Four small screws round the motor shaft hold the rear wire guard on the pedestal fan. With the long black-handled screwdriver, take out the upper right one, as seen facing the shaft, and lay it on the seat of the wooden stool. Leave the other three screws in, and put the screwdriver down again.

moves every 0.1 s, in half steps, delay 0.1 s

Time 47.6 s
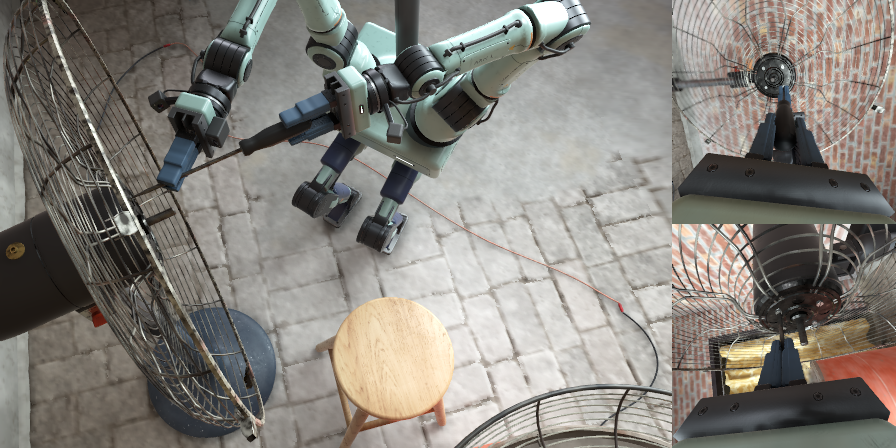C565 R441678347470502404502600501005e482684474 L483677371411502454490402514026e599685434

L496500498618496559500
L497500496628496566500
L496500498632496566500
L496500498632498566500
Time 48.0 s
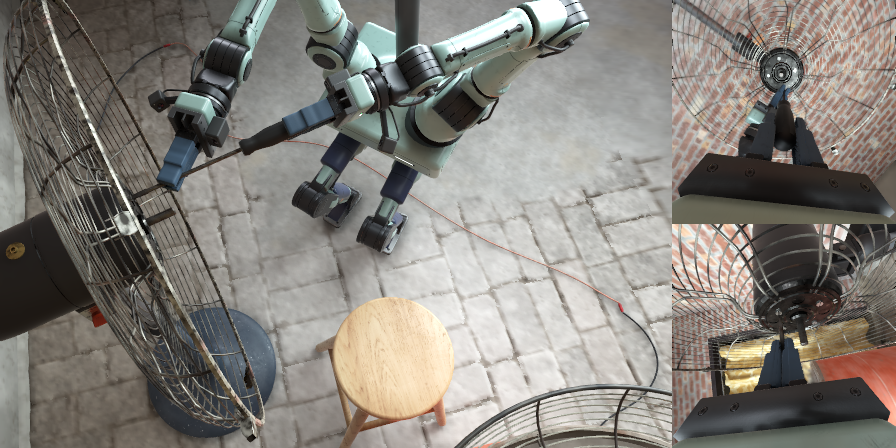C565 R441678347470502404502600501005e482684474 L483677371411502454527420446026e599685436

L496500498632498566500
L496502498632498566500
L496502500632498566500
L496502500632498566500
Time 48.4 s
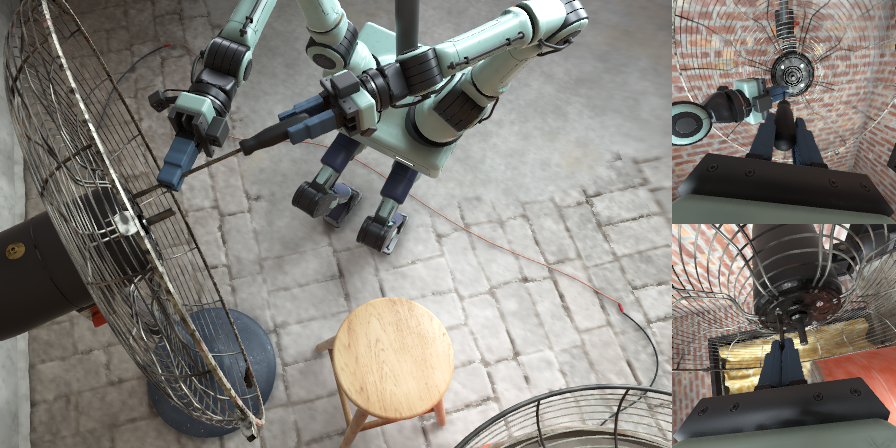C565 R441678347470502405502600501005e482684474 L483677371411502454546498411026e598684436

L496500500632498566500
L496500500632498566500
L496500500632498566500
L496500500631498568500
